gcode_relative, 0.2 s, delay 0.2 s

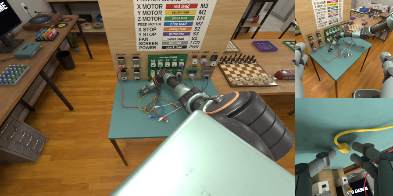R 604 -465 22, 54 38 -75, -28 92 26, 26, tips 0 -23 145, 12 22 146, -12 19 146. L 431 127 554, 0 -96 -29, -100 0 0, 126, tips 0 75 145, 12 -74 147, -12 -74 147. Base. Camera 110 -52 746, 45 -42 -78, -68 -73 0

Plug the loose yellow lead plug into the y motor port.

T1 G91 G1 X0.0 Y0.0 Z0.0 A0.0 B0.0 C0.0 S23.9
T1 M100 (thumb) 0.0 -7.9 4.0
T1 M100 (index) 0.0 5.2 2.0
T1 M100 (middle) 0.0 6.2 2.0
